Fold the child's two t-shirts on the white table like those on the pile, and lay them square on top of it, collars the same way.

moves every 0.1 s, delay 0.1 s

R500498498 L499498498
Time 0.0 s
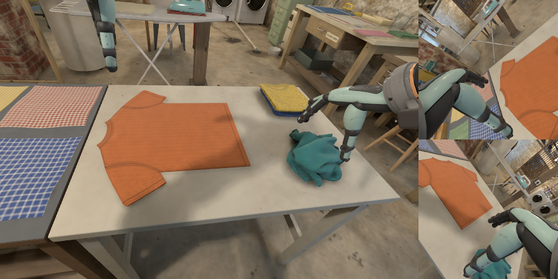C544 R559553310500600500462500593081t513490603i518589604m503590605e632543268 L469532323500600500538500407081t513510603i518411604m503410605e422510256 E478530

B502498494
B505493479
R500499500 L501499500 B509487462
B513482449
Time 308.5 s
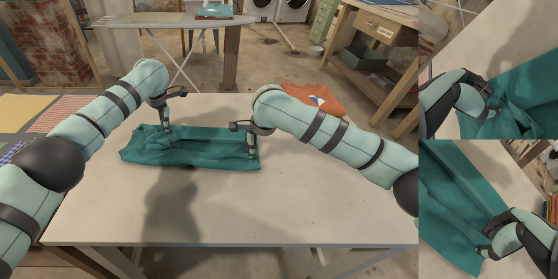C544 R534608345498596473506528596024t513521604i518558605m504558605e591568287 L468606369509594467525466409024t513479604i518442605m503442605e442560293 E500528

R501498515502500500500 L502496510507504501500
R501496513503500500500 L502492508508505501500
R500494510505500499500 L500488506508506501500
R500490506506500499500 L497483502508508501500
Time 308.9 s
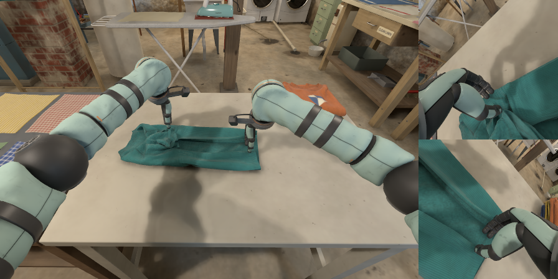C544 R534608352499597477506523597024t513521604i518558605m504558605e588568288 L469604375504597477518477404024t513479604i518442605m503442605e442559293 E500528

R501487503505500500500 L496479499508509501500
R501486502505500500500 L494476498507510501500
R500487501506500500500 L493476497506511500500
R500489501505500500500 L493480496505511500500
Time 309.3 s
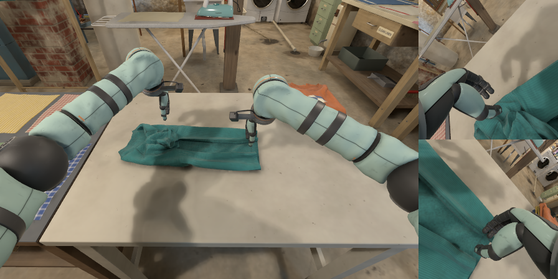C544 R535603354499599485506515599024t513521604i518558605m504558605e589566288 L466594375500599488503488401024t513479604i518442605m503442605e433559292 E500528

R501491502504500500500 L491484496504511500500
R501492502503500499500 L489486496503511499500
R501493502503500499500 L487486495502511499500
R501493502503500500500 L486487493502511499500
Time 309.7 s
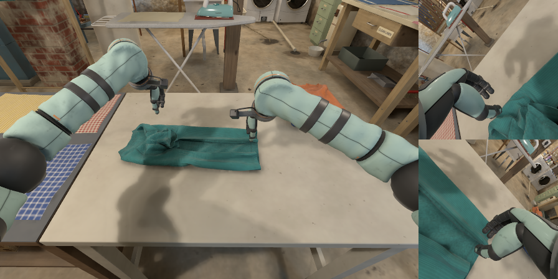C544 R535600355500599490506510599024t513521604i518558605m504558605e590565288 L462588374499600493486493401024t513479604i518442605m503442605e425559290 E500528

R501494501503500500500 L484488492502511499500
R501494501503500500500 L482489492502511499500
R500495501503500500500 L481490492502510499500
R500496501503500500500 L481491492502510500500
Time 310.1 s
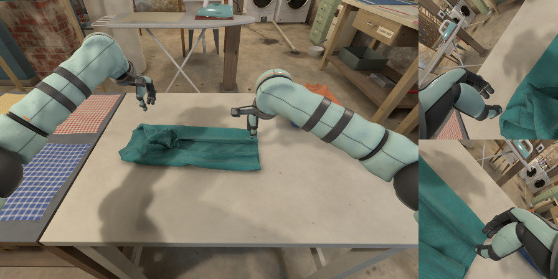C544 R535598357499600494506506600024t513521604i518558605m504558605e591565287 L454584371500600496470496405024t513479604i518442605m503442605e416560287 E500528

R501496501503500500500 L481493491501510500500
R501496501 L481494490501509499500
R501497501502500500500 L481494490502508499500
R500498500503500499500 L481496491501508500500
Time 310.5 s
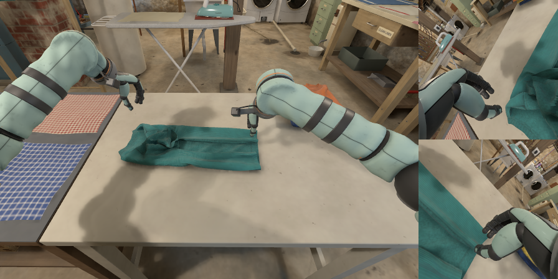C544 R536597358500600498506502600024t513521604i518558605m504558605e591565287 L446582368500600499457499410024t513479604i518442605m503442605e409561283 E500528

R500498500 L483498491501507500500
R501498499501500500500 L490498494501504500500
R501498499
hold
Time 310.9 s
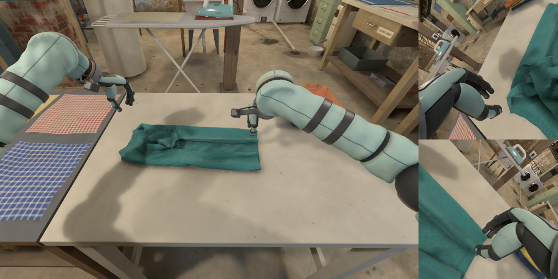C544 R536597358500600500506500600024t513521604i518558605m504558605e592565287 L441582366500600501451500413024t513479604i518442605m503442605e406562281 E500528

hold
hold
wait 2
L501499499
hold
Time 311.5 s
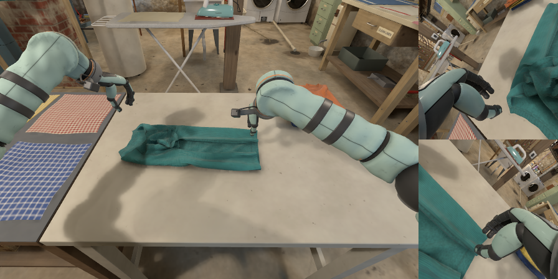C544 R536597358500600500506500600024t513521604i518558605m504558605e591565287 L441582366500600500451500413024t513479604i518442605m503442605e406562281 E500528

hold
hold
R500502499
R500505500
R500507501
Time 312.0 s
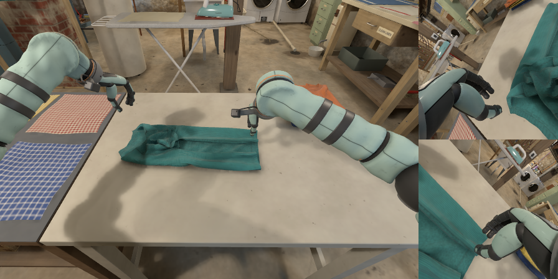C544 R536598358500600500506500600024t513521604i518558605m504558605e591566287 L441582366500600500451500413024t513479604i518442605m503442605e406562281 E500528

R500508501
R501509501
R501509501
R500510501
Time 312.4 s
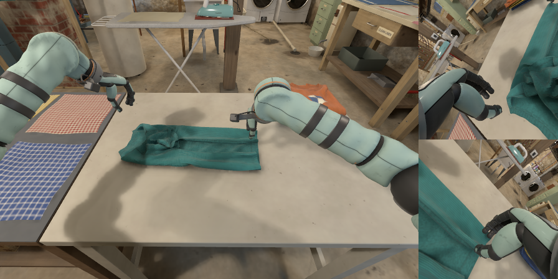C544 R536602359500600500506500600024t513521604i518558605m504558605e590568287 L441582366500600500451500413024t513479604i518442605m503442605e406562281 E500528

R500511501
R501511501
R500511501
R501507504
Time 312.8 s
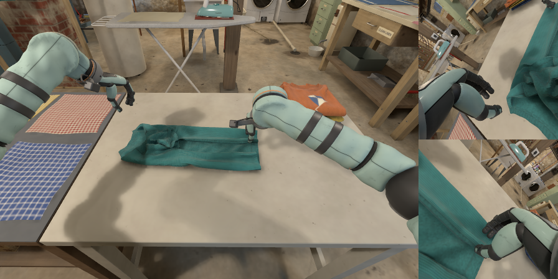C544 R536608360500600500506500600024t513521604i518558605m504558605e589571286 L441582366500600500451500413024t513479604i518442605m503442605e406562281 E500528

R501501507
R502498510
R502498512
R501497508
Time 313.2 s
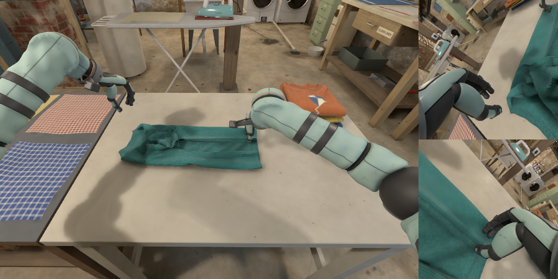C544 R536609365500600500506500600024t513521604i518557605m504557605e587571288 L441582366500600500451500413024t513479604i518442605m503442605e406562281 E500528

R500495503
R500492501
R500489500
R500487499
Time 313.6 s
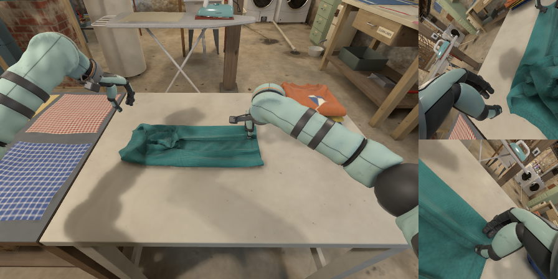C544 R536607367500600500506500600024t513521604i518557605m504557605e586569288 L441582366500600500451500413024t513479604i518442605m503442605e406562281 E500528

R500486499
R500485499
R499486499
R500491499
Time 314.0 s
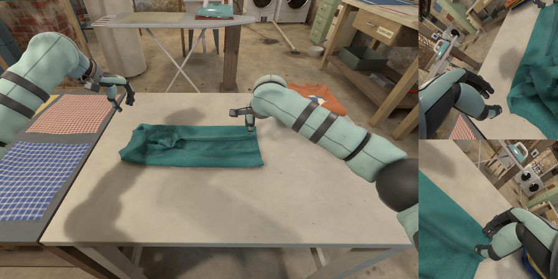C544 R536602367500600500506500600024t513521604i518557605m504557605e585567289 L441582366500600500451500413024t513479604i518442605m503442605e406562281 E500528

hold
hold
hold
R499494497500498500500t500497500i500503500m500503500 L507500494500499500500t500506500i500494500m500494500
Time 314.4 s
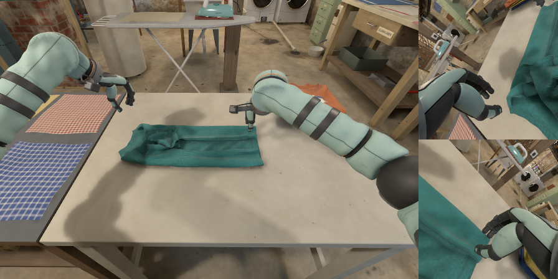C544 R536601367500600500506500600024t513521604i518557605m504557605e585566289 L441582366500600500451500413024t513479604i518442605m503442605e406562281 E500528

R498490495500495500500 L514503490500497500500t500511500i500489500m500489500
R497487494500494500500 L516504488500496500500
R495486492500493501500 L518505487500496499500
R493486491500493500500 L519507487500495499500
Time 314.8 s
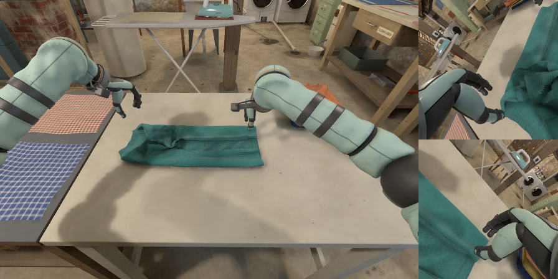C544 R534596365500600500497500600029t513518604i518560605m504560605e587565289 L448585362500600500456500410044t513489604i518432605m503432605e404564279 E500528

R492487490500492500500 L519508487500495500500
R491486489500492500500 L519509486500495500500
R490485488500491500500 L520511485500495500500
R488485486500489500500 L521512484500495500500
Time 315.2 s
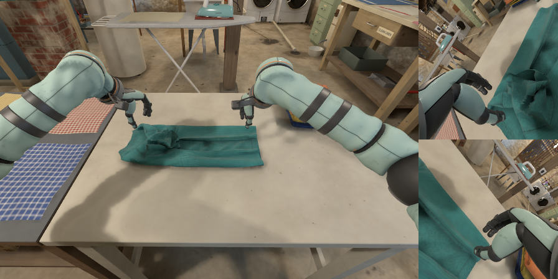C544 R530591361500600500485500599030t513518604i518560605m504560605e588563289 L456589356500600501463501407046t513490604i518431605m503432605e404567278 E500528

R485485483500487500500 L522513483499495500500
R483486481500486501500 L519514484499495500500
R483487481500486501500 L515515487500496500500
R483489481500487500500 L509515493500497500500
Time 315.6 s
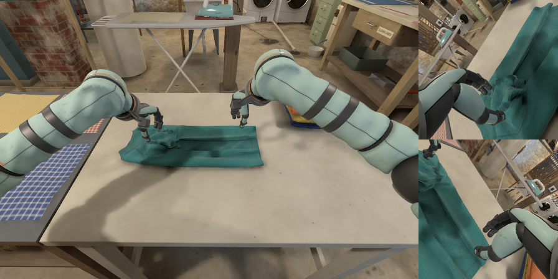C544 R523585353500600501465499594030t513518604i518560605m504560605e589562289 L464596350500600500470500405046t513490604i518431605m503431605e405571278 E500528

R484491482499487500500 L503516497
R485493482499488500500 L500517498
R485494482500489500500 L500517498
R487495484500489500500 L500516498
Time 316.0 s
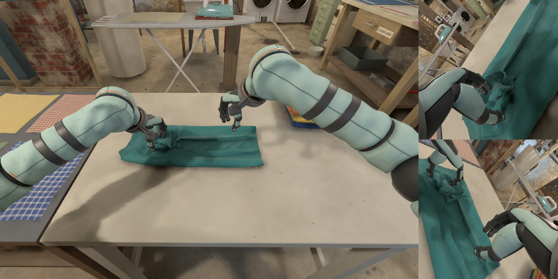C544 R516582345500600500448500586030t513518604i518560605m504560605e588561289 L465605349500600500471500404046t513490604i518431605m503431605e405575277 E500528

R489496485500491500500 L500514499
R494498491500495500500 L500508499
hold
hold
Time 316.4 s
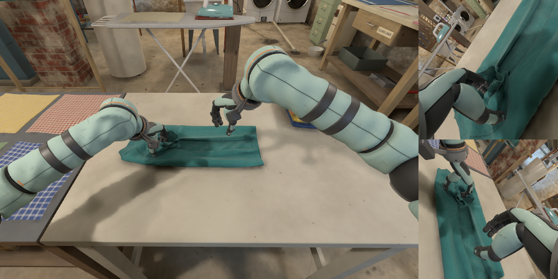C544 R513582342500600500441500581030t513518604i518560605m504560605e588562289 L465609349500600500471500404046t513490604i518431605m503432605e406578276 E500528

hold
R500498498 L501499500t500502500i500498500m500497500
L501499501t500508500i500491500m500490500
L501498502t500513500i500483500m501483500
L501498502t500515500i500480499m501479499
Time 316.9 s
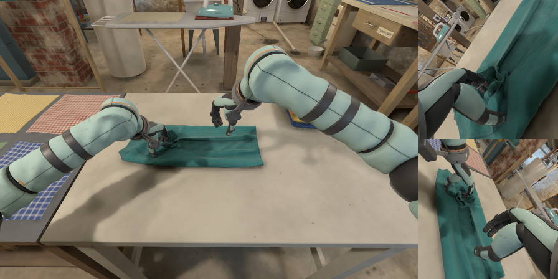C544 R513582342500600500441500581030t513518604i518560605m504560605e588562289 L465609350500600500471500404061t513497605i518422606m503423605e406578276 E500528

L501498502i500484497m501483498
L501498501i500494498m500489497
L501499501i500503501m500495499
L501499501t500495501i500505502m499503501
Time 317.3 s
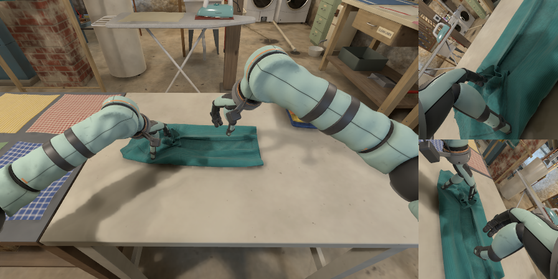C544 R513582342500600500441500581030t513518604i518560605m504560605e588562289 L466609351500600500471500404081t513507604i518409604m504406603e407578277 E500528

L501498502t500487502i500509503m499509502
L502498502t500484502i500510503m500511502
hold
L501499501t500496500i500503501
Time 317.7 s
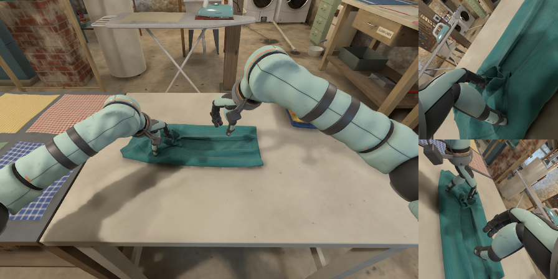C544 R513582342500600500441500581030t513518604i518560605m504560605e588562289 L466609352500600500471500404063t513493606i518419607m504416606e408577278 E500528

L501498502t500503499i500499500m500501500
L501498501t500505499i500497499m500499500
Lt500506499
hold
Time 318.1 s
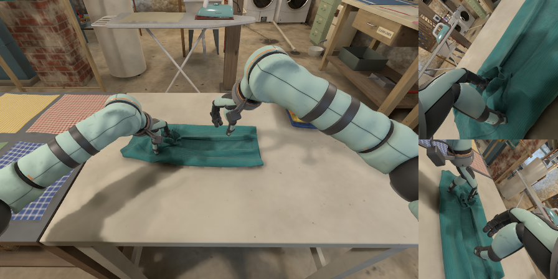C544 R513582342500600500441500581030t513518604i518560605m504560605e588562289 L466609353500600500471500404066t513496606i518420607m504416606e409577278 E500528

Lt500503500i500496499
Lt500503500
hold
Lt500502499
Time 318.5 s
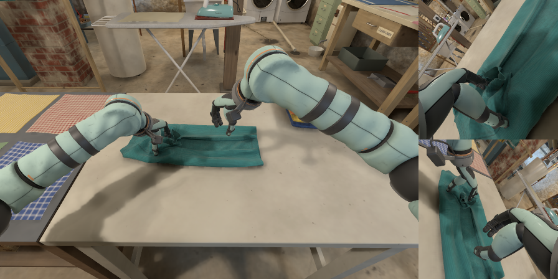C544 R513582342500600500441500581030t513518604i518560605m504560605e588562289 L466609353500600500471500404071t513500605i518417606m504416606e409577278 E500528

L500497500i500498499
L500488500500501500500
L499478500500503500500
L498473500500504500500t500506500i500497499m500498500
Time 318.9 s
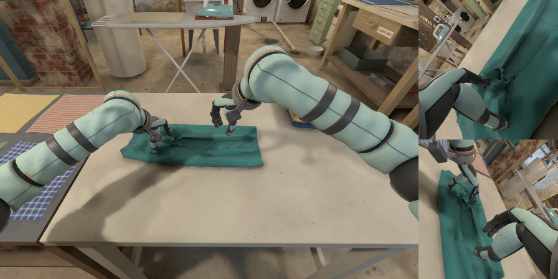C544 R513582342500600500441500581030t513518604i518560605m504560605e588562289 L466604353500600500469500405071t512501605i518418606m504416606e408575279 E500528

L498473499500505500500t500505500
L496475499500508500500t500504500
L493477499500512500500
L490479499500515499500
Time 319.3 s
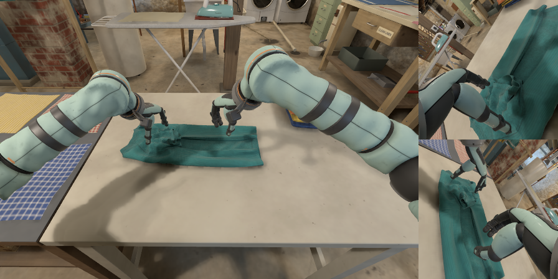C544 R513582342500600500441500581030t513518604i518560605m504560605e588562289 L464594354500600500458500409078t512507604i518418606m504414606e406570280 E500528

L486480498500515499500
L483481497500515500500
L480483496500514500500
L479486495500513500500
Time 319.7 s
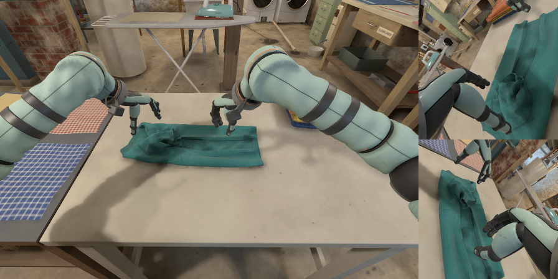C544 R513582342500600500441500581030t513518604i518560605m504560605e588562289 L457586353500600500438500422078t512507604i518418606m504414606e403566278 E500528

L478489495500513500500
L478492496500512500500
L480495496500510501500
L488497497500506501500
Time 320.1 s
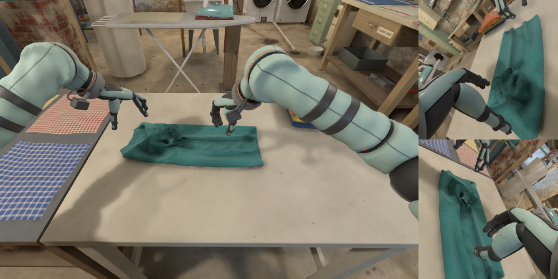C544 R513582342500600500441500581030t513518604i518560605m504560605e588562289 L447583351500600500425500434078t512507604i518417606m504414606e399565275 E500528

hold
hold
hold
hold
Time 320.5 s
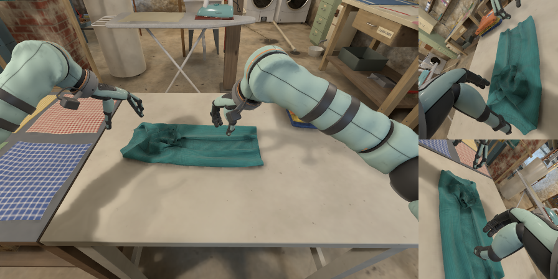C544 R513582342500600500441500581030t513518604i518560605m504560605e588562289 L446583351500600500424500435078t512507604i518417606m504414606e399565275 E500528

B501500500
B508500500
B520501500
B532501501
B541501501
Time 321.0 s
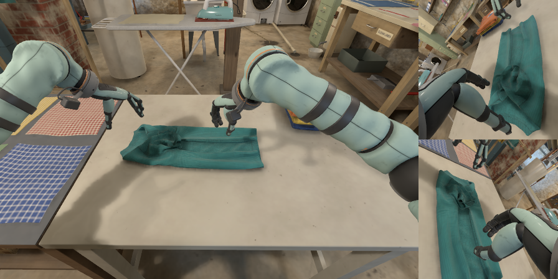C544 R513581343500600501441500581030t513518604i518560605m504560605e587562294 L446583352500600501424500435078t512507604i518417606m504414606e399565280 E500529

B546501501
R501498499 B545502501
B538502501
L500495494 B527501501
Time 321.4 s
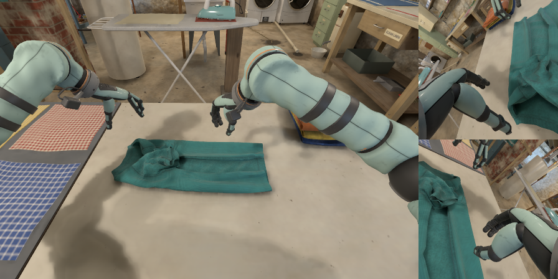C544 R513582341500600500441500581030t513518604i518560605m504560605e588561289 L446584351500600500424500435078t512507604i518417606m504414606e399564276 E500528

B514500500
hold
hold
hold
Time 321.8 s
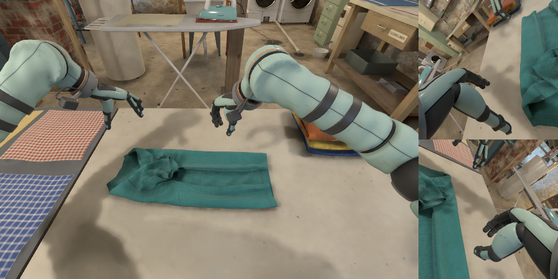C544 R513581341500600500441500581030t513518604i518560605m504560605e588561288 L446583350500600500424500435078t512507604i518417606m504414606e398564274 E500528

hold
hold
hold
hold
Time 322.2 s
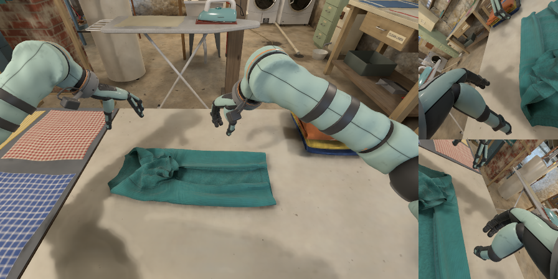C544 R513582342500600500441500581030t513518604i518560605m504560605e588562289 L446583351500600500424500435078t512507604i518417606m504414606e399564275 E500528

hold
hold
R492499496500496500500 L501500499500504500500t500499500i500496499
R482499492500491500500 L501501499500509500500t500493500i500502499m500506499
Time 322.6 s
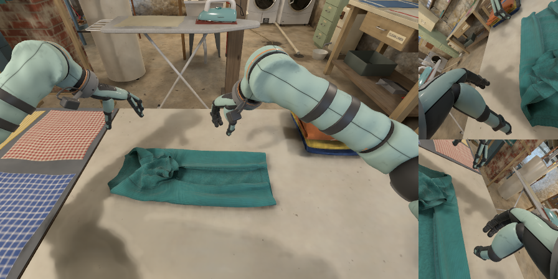C544 R512582342500600500440500580030t513518604i518560605m504560605e587562290 L446583351500600500423500436078t512507604i518417606m504414606e399565276 E500528

R477499490500489500500 L501501498500511500500t500488500i500508499m500511499
R476499489500488500500 L501502497500511500500t500489500i500510500m500512500
R475499488500488500500 L501502497500512500500t500490499i500510499m500512500
R474500488500487501500 L501502498500512500500t500489500i500511500m500512500
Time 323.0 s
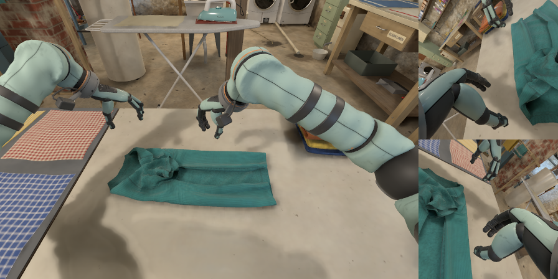C544 R502582337501600500427501569030t513518604i518560605m504560605e580562291 L446585351500600500414500449057t513495605i518425606m504425605e401565277 E500528

R473500488500486501500 L502502498500513500500t500488500i500511500m500512500
R472500487500486500500 L502502497500514500500t500497500i500501500m499500500
R470500486500486500500 L502502497500514500500t501493499i500504500m500501500
R469501486500485501500 L502503497500513500500t500498500i500504500m500503500
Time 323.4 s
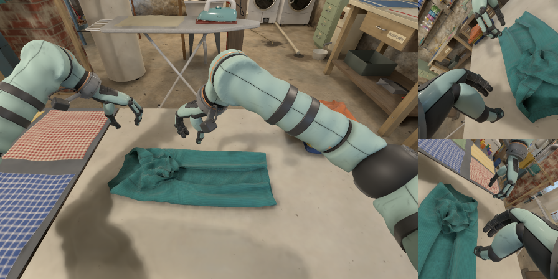C544 R489583332501600500415501552030t513518604i518560605m504560605e571563293 L447586350500600500405500468038t513485605i518434605m503435605e405565279 E500528

R468502486500484501500 L501503497500513501500t500498500i500503500m500502500
R468502486500485500500 L502502497500513501500t500492499i500507499m500505499
R468503485500485500500 L502502497500513500500t499500500i500502500m500501500
R468504485501484501500 L502503497500513500500t500495499i500505499m500503500
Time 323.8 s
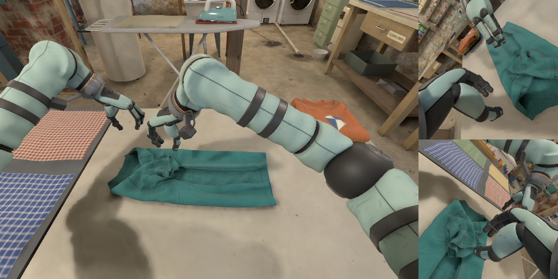C544 R475584326501600500405501531030t513518604i518560605m504560605e559564293 L447588349500600500401500488027t513479604i517440605m504439605e408565282 E500528

R468505485500485501500 L502503497500513500500t500503500i500498500m500500501
R470506486500485500500 L502503497500512501500
R472506488500485500500 L502504496500512501500t500503501
R474507488501486501500 L502504496500512500500
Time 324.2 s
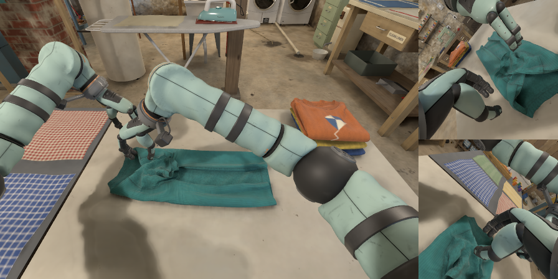C544 R460588320501600500400501507030t513518604i518560605m504560605e545564291 L448591349500600500400500508029t513481604i518440605m504439606e413564284 E500528

R476509489501487501500 L502505497500512500500
R478510490500488500500 L503507497501513500500
R481513491500489500500 L503509496501513500500
R483515492500490501500 L502510496500512501500
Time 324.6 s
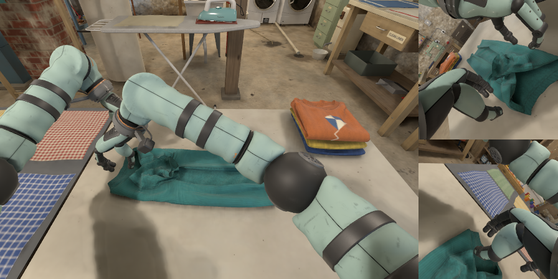C544 R450593316501600499401501487030t513518604i518560605m504560605e533564286 L448594348501600500404500527030t513482605i518439605m504439606e418564286 E500528

R485516493500491501500e477495490 L502510496500511501500
R487515494501492500500e479492491 L502509496500509500500
R493508496e486494494 L502505497500505500500
hold
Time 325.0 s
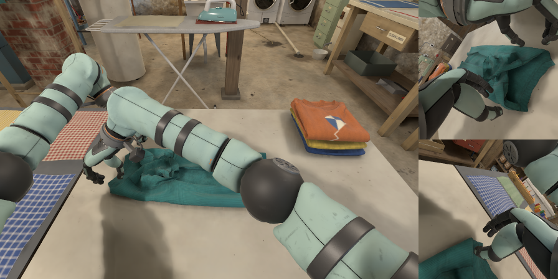C544 R443600314500600500403500474030t513518604i518560605m504560605e525562283 L449599347501600500409501541030t513482605i518439605m504439606e422564288 E500528

hold
hold
hold
hold
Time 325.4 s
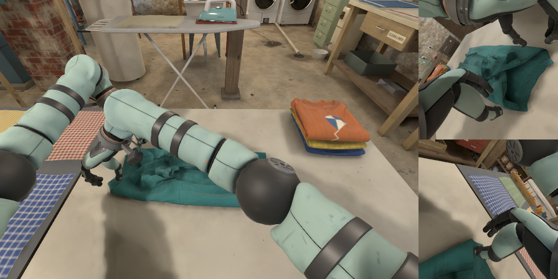C544 R443600314500600500403500474030t513518604i518560605m504560605e525562283 L449600347500600500409500542030t513482605i518439605m504439606e422564288 E500528

R502498498500499500500
R503498497
hold
hold
hold
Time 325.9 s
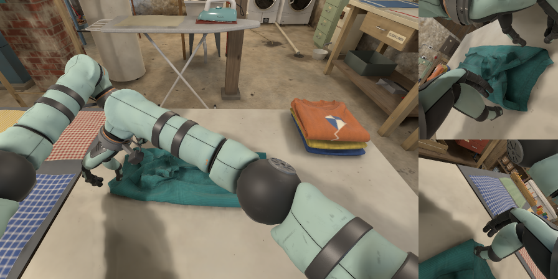C544 R443600314500600500404500473030t513518604i518560605m504560605e526562283 L449600347500600500409500542030t513482605i518439605m504439606e422564288 E500528

R502502498 L501503497
R502507498 L501508497
R502510499e499502499 L501511497
R502510499e500500499 L500512497
